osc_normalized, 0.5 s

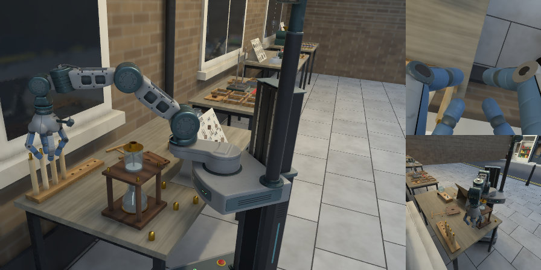R 678 -209 267, 3 -1 -100, 97 23 3, 40, tips 0 -30 158, 29 0 157, 0 30 158, -29 0 157. Base. Camera 622 1020 835, -39 -84 -39, -92 40 6

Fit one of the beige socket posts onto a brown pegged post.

[0.319, -0.621, -0.084, -0.149, -0.392, -0.111, 0.50, 0.000, 0.000, 0.000, 0.000, 0.000, 0.000, 0.000, 0.000, 0.000, 0.000, 0.000, 0.000, 0.000, 0.000, 0.000]
